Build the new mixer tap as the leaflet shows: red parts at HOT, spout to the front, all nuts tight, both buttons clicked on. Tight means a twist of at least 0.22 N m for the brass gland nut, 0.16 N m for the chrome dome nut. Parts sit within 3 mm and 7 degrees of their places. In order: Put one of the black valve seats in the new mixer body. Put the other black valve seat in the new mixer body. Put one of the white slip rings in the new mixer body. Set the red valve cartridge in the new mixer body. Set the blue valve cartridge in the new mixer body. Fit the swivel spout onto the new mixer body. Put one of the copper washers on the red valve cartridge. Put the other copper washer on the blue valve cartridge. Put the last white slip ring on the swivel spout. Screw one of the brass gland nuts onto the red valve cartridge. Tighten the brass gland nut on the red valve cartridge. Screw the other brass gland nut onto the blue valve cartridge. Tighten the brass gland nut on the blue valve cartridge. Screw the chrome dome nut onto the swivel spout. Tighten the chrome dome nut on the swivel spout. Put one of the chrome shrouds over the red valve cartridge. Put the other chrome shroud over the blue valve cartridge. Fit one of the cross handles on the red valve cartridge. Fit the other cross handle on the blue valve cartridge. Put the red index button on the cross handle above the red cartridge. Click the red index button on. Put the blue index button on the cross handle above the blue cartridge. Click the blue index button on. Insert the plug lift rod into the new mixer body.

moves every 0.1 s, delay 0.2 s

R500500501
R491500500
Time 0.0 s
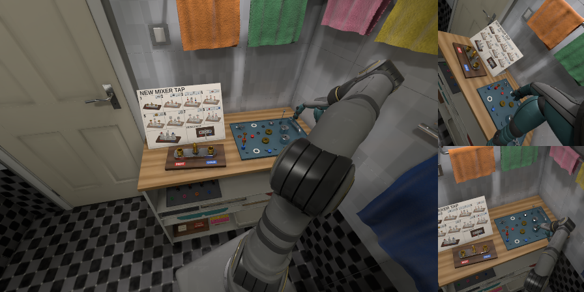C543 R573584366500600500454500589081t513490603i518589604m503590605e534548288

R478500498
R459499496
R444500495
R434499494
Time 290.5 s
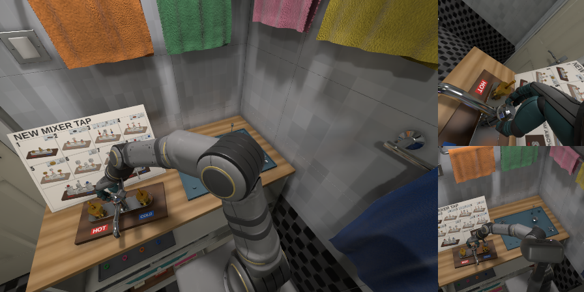C543 R417628325502600500402502482034t513516605i520562605m505562605e507553300

R501499501
Rt500501500m500501500
hold
Ri500499500m501500500
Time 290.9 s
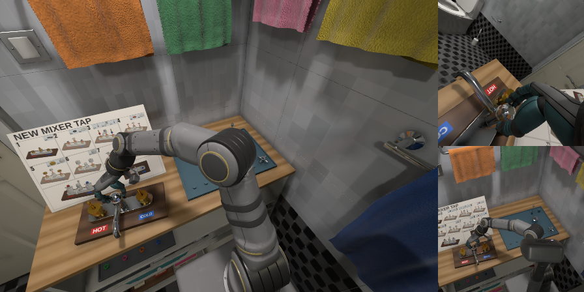C543 R417627325500600500408500461033t513516605i520562605m505561605e506556305

R500500501500501500500t500505500i500495500m501496500
R500500500500502500500
R500500500500512500500t500505500i500499500m500496500
R501500501500525500500t500501500i499498500m500499500
R501500501500540500500t501511498i499494499m499496499
R501500500500550499500t502519494i498489497m499491497
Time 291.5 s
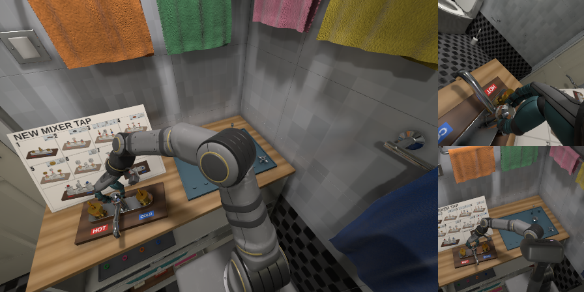C543 R417627325500600500407500463028t513519605i521559606m506559605e507556304

R501500500500556500500t503521494i499489497
R501499500500555500500i498488497m500489496
R501499501500553501500t502518495
R501499500500552501500t503520494m500488496e489498470
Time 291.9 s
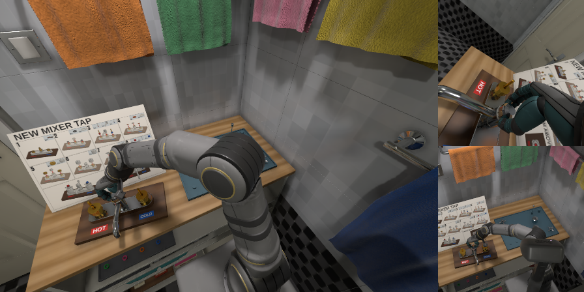C543 R417628325502600499401502511025t512522604i520558605m505559605e508551294

R501499501500556500500t503523492i498486496m499487495
R501499501501561500500
R501499502501567500500
R501499502502570500500
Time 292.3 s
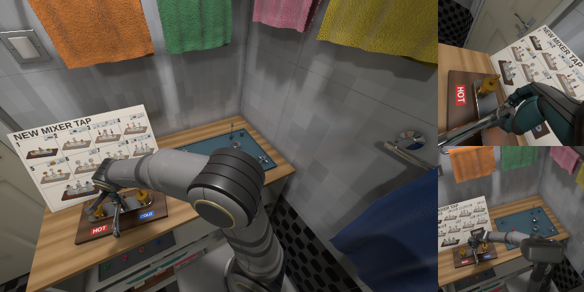C543 R417628325501600498429502570024t512522604i520558605m505559605e504550282

R501499502502561500500
R502499501502547499500t502517495i499489497m500490497e466518492
R502499501501534500500i499491497m500492497
R502499500500528500500t503519494m500491497
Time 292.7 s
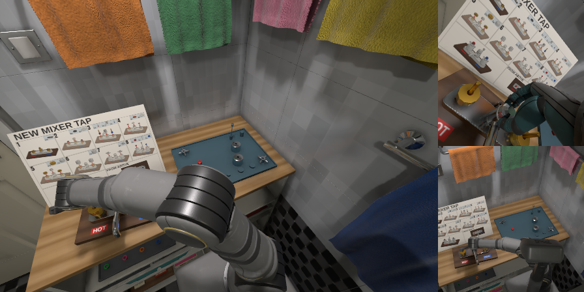C543 R417628325499600499493501600024t512521604i520557605m505559605e492555279

R501499501500525500500t505521493i497490497m500490497
R501499501500497500500t507522493i497489497
hold
Rt509522493m499489496
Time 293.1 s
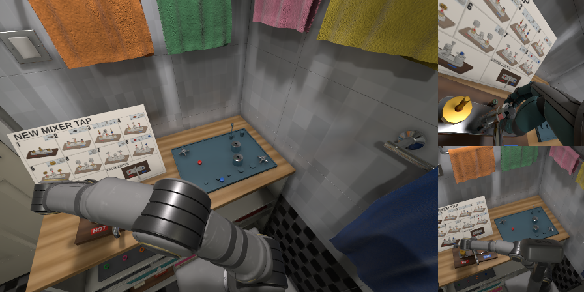C543 R417628325499600500524500597024t508522604i521557605m505558605e486559278

hold
hold
R501499501500503500500t507524492i497487497m500489496
R501499501500507500500
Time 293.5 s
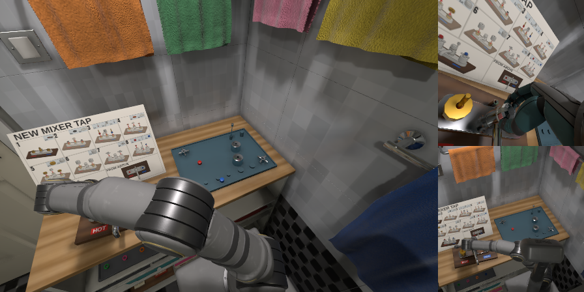C543 R417628325499600500511500599024t511521604i521557605m505558605e489557278

R502500501500511500500i497487496
R502500501500512500500
R502500501500509500500
Rt509525491
